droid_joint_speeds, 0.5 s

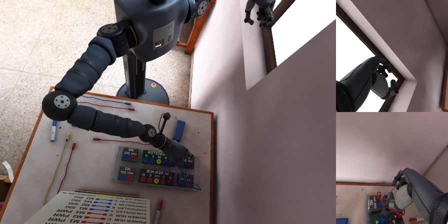R joints 109 62 -132 112 5 -17 108, 586 -217 231, 32 35 -88, 89 22 41, 15, tips 17 26 106, 17 68 108, 6 44 74, -10 40 66, -22 39 59. L joints 13 125 44 136 94 -66 71, 387 213 587, 50 0 -87, -87 0 -50, 12, tips 17 -28 106, 17 -66 108, 6 -43 74, -10 -40 66, -21 -39 60. Torso joints 766. Base. Camera 553 -450 1044, -19 34 -92, 62 77 16

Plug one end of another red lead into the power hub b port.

[-0.29, 0.39, 0.17, 0.60, 0.03, -0.05, -1.12, 0.84, 0.000, 0.000, 0.000, 0.000, 0.000, 0.000, 0.000, 0.000, 0.000, 0.000, 0.000, 0.000, 0.000, 0.000, 0.000, -0.01, 0.00, -0.01, 0.00, -0.01, 0.00, 0.00, 0.87, 0.000, 0.000, 0.000, 0.000, 0.000, 0.000, 0.000, 0.000, 0.000, 0.000, 0.000, 0.000, 0.000, 0.000, 0.000, 0.001, 0.000, 0.000, 0.000]
